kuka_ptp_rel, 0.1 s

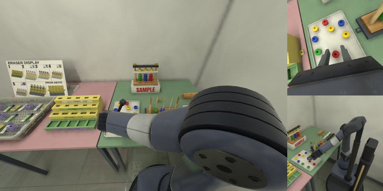R joints -57 13 106 -47 52 91, 384 260 62, 64 -8 -76, -13 -99 0, 37. Torso joints 304. Base. Camera 25 152 539, 76 -3 -65, -3 -100 0

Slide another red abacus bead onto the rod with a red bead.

PTP_REL {A1 -0.15, A2 0.23, A3 -0.20, A4 -0.08, A5 0.24, A6 0.18}
